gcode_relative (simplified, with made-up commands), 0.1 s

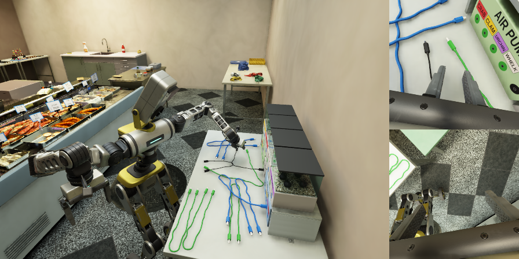R 350 -460 362, 0 0 -100, 0 -100 0, 110. L 308 571 102, 2 67 -74, 100 -3 0, 32. Base. Camera 956 -627 911, -60 66 -45, 75 66 -2

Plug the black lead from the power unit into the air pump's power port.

T2 G91 G1 X-9.4 Y8.5 Z-2.1 A0.0 B-0.2 C4.1 S32.4
